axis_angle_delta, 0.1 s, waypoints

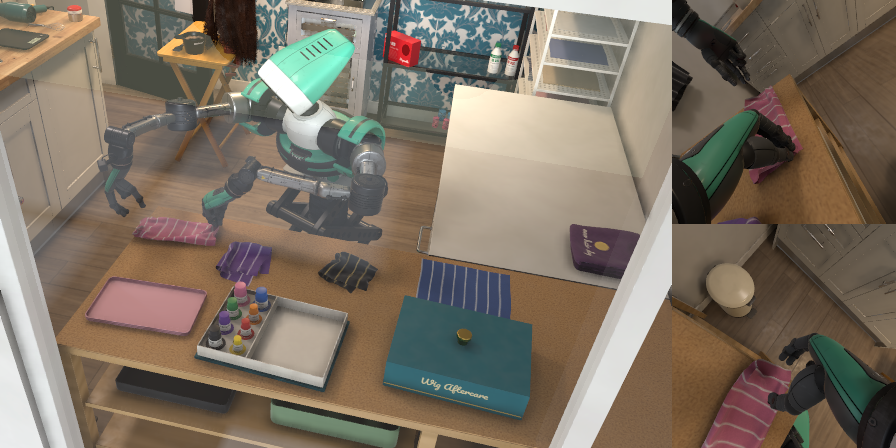R 700 -177 873, -23 49 -84, 36 -76 -54, 54, tips 15 12 124, 24 81 125, 7 81 125, -10 40 66, -22 39 60. L 538 3 827, -1 0 -100, -52 85 0, 0, tips 15 -41 126, 25 -51 126, 7 -53 127, -10 -43 56, -22 -42 51. Base. Camera 1626 1178 1993, -67 -46 -59, -60 79 7

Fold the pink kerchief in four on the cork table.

right position: 0.0 0.0 0.0; rotation: 0.00 -0.11 0.99 0.7; gripper: 5.3; thumb: 0.0 0.0 0.0; index: 0.0 0.1 0.0; middle: 0.0 0.0 0.0; ring: 0.0 0.0 -0.1; little: 0.1 0.0 0.0
left position: -0.4 0.4 -0.2; rotation: -0.82 -0.49 -0.29 3.4; thumb: 0.2 -2.1 -0.7; index: -0.2 0.7 -0.3; middle: -0.2 0.9 -0.5; ring: 0.0 0.0 0.0; little: 0.0 0.0 0.0
base: 0.0 0.0 0.0
